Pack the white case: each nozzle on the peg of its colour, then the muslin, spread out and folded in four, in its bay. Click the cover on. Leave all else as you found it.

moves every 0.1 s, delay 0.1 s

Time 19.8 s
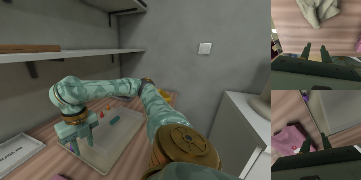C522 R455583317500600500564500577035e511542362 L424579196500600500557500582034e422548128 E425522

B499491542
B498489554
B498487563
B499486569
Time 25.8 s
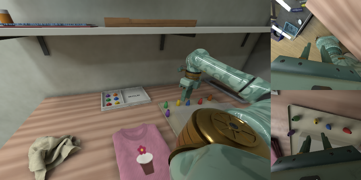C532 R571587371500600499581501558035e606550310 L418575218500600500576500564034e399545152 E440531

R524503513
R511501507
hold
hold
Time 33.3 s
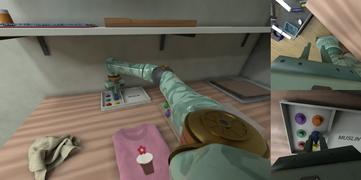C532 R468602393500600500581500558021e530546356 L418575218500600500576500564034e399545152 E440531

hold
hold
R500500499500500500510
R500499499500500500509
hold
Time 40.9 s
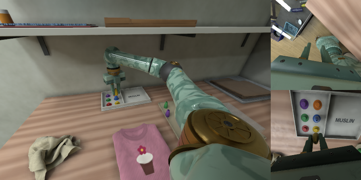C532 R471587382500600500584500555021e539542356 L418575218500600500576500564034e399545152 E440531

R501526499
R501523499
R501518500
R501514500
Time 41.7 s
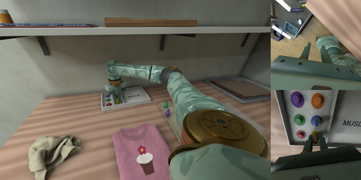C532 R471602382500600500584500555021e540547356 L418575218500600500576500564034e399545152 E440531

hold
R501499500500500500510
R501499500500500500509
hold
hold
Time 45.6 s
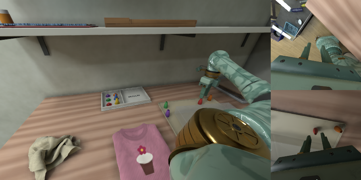C532 R601590383500600500583500556033e605552312 L418575218500600500576500564034e399545152 E440531

R500515501
R500521500
R499522500e498516497
R500520499e497518499
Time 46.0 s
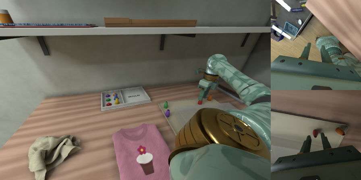C532 R601596383500600500583500556033e604556312 L418575218500600500577500564034e399545152 E440531

R500516500e498512498
R500509500e499506500
Re500501499
hold
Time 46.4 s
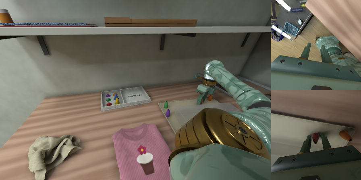C532 R601602383500600500583500556033e604561312 L418575218500600500577500564034e399545152 E440531

R500499500500500500480
hold
hold
hold
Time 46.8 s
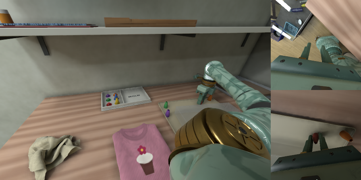C532 R601602383500600500583500556021e604560312 L418575218500600500576500564034e399545152 E440531

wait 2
R501489500
R499476500
R493463499e503477502
R483459499e502474503
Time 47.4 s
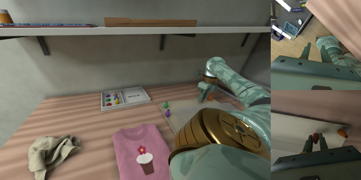C532 R600596383500600500583500556021e604557312 L418575218500600500577500564034e399545152 E440531

R467471499e500479504
R452488499e497487508
R444497499
R444499499
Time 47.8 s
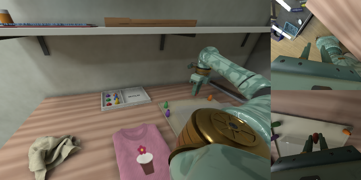C532 R585586383501600500583499556021e604548314 L418575218500600500577500564034e399545152 E440531

R443500498e491493516
R443500498e488496520
R443500499e486495521
R444500499e482495525
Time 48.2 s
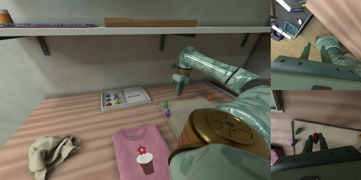C532 R560586382501600500583500556021e600545321 L418575218500600500576500564034e399545152 E440531

R443499499
R444499498
R444500498
R443499499
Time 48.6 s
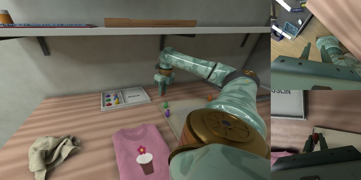C532 R536586381501600500583500556021e591542332 L418575218500600500576500564034e399545152 E440531

R443499499
R444499498
R444499498
R444499499
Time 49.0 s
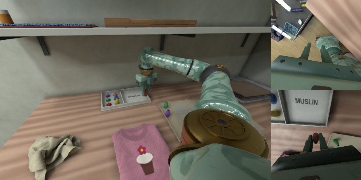C532 R511586380500600499583500556021e576541344 L418575218500600500577500564034e399545152 E440531

R444499499
R444499498
R444499498e451500514
R445499499
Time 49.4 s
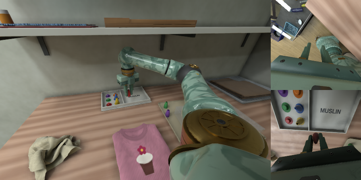C532 R487586379500600499583500556021e556544353 L418575218500600500577500564034e399545152 E440531

R448498499
R451499499
R461499499
R471500499
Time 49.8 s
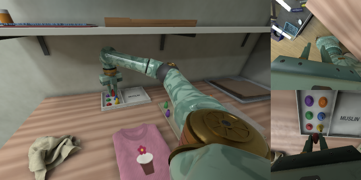C532 R465586378500600499583500556021e535543356 L418575218500600500577500564034e399545152 E440531

R485499500
hold
R501499501
hold
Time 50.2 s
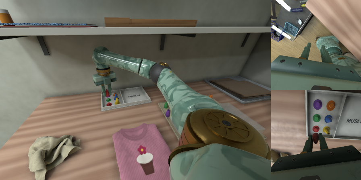C532 R459585378500600500583500556021e527543356 L418575218500600500577500564034e399545152 E440531

R501501500
R501507499
R501515499
R501522499
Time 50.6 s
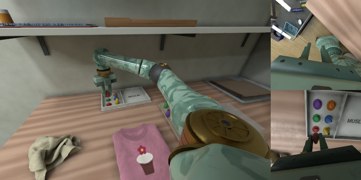C532 R459588378500600500583500556021e528544356 L418575218500600500576500564034e399545152 E440531

R501525499
R501523499
R501518500
R500514500
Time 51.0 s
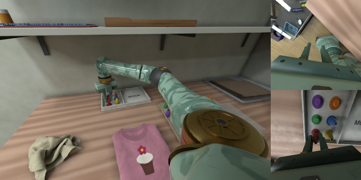C532 R459598378500600500583500556021e529548356 L418575218500600500576500564034e399545152 E440531

R500510500
R501506499
hold
hold
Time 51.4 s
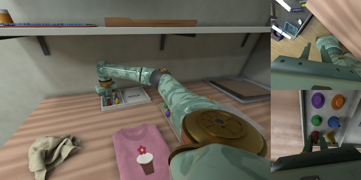C532 R459602378500600500583501556021e529550356 L418575218500600500576500564034e400545152 E440531

hold
hold
R500500500500500500510
R500500500500500500509
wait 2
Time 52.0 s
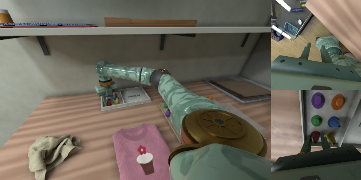C532 R459602378500600500583501556030e529550356 L418575218500600500576500564034e399545152 E440531

R501499499
hold
hold
hold
R500489500
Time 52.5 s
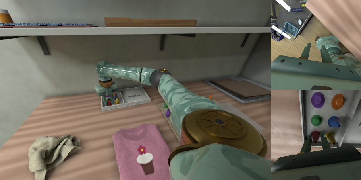C532 R459602378500600500583501556030e529550356 L418575218500600500577500564034e399545152 E440531

R502477500
R509465500
R520462501500501499500
R536473503500503500500
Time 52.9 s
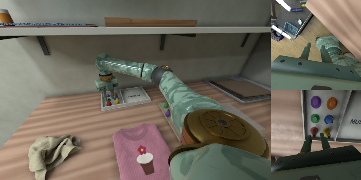C532 R462591378500600500583500556030e530546356 L418575218500600500577500564034e400545152 E440531

R549490504500504500500
R556499505500504500500
R557501504500504499500
R556501504500504499500
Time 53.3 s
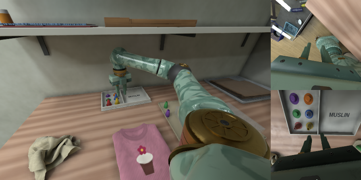C532 R482587380499600501586500551030e547544355 L418575218500600500576500564034e399545152 E440531

R557501504499505499500
R556501504499505500500
R556501504500504500500
R555501504500504500500
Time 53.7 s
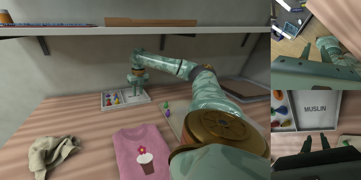C532 R506587382499600500589500545030e567543349 L418575218500600500576500564034e399545152 E440531

R556501504499504499503
R556501504499504499500e532499477
R555501505500504500500e530502476
R554501505500504500500e527502476
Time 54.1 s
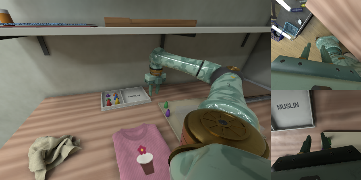C532 R530588384500600500592500540033e584541339 L418575218500600500577500564034e399545152 E440531

R555501504500505499500e525501475
R556501504500505499500e522502476
R555501504500504500500e518504479
R556501504500504500500e516504480
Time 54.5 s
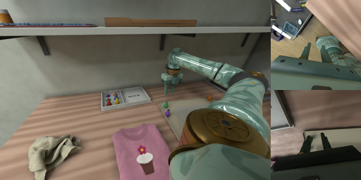C532 R553588387500600500594500534033e594542329 L418575218500600500577500564034e399545152 E440531

R556501504500504499500e513504482
R555501504500504499500e510504486
R555501504500504500500e508505488
R555501504500504500500e505506492
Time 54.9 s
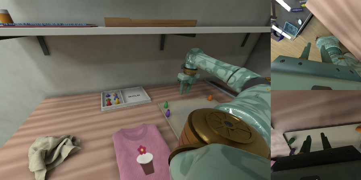C532 R577589389499600500596501528033e600544321 L418575218500600500577500564034e399545152 E440531

R555501504501505499500e503507496
R555501505501505499500
R554501505500504499500
R552501504500504499500
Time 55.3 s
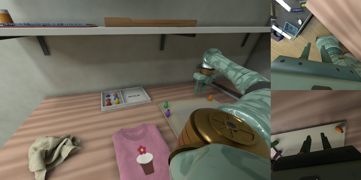C532 R600589391499600500598501521033e601546319 L418575218500600500577500564034e399545152 E440531

R547500504501504499500
R538500504501503499500
R529500503500502499500
R516500503
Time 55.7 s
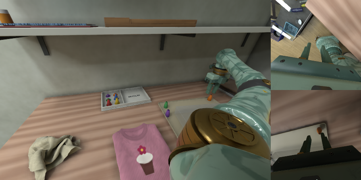C532 R619590393499600500599501517033e599546323 L418575218500600500577500564034e399545152 E440531

hold
R500498501
hold
R500500500501500500497
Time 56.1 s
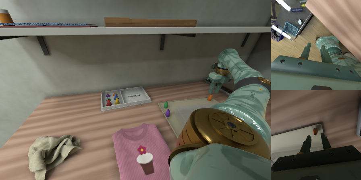C532 R622590393500600500599500516033e597545326 L418575218500600500576500564034e399545152 E440531

R499507500e501509499
R499514500500500500500e500511500
R499520501
R500522500
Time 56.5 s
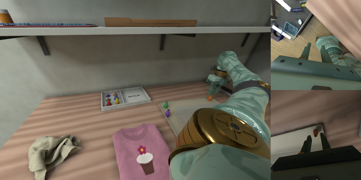C532 R621594393500600500599500516030e597548325 L418575218500600500577500564034e399545152 E440531

R500519500
R500515500
R500508500
hold
